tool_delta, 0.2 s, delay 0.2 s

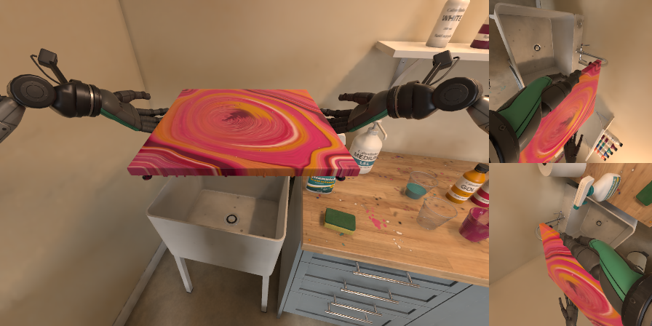R 190 173 475, -84 -14 52, 11 90 43, 15, tips 69 88 87, 30 114 118, 6 122 124, -19 114 119, -42 97 103. L -191 173 478, 86 -13 50, 11 -89 -43, 16, tips 69 -87 87, 30 -114 118, 6 -122 125, -19 -115 119, -43 -97 103. Base. Head 0 38. Camera 665, 0 62 79, 100 0 0

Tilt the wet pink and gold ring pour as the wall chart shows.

R500499500500500500499t500500500i500499500m500498502r500500500l500499501 L500501500500500500499t500500500i500500500m500503501r500500500l501500501 B507503498
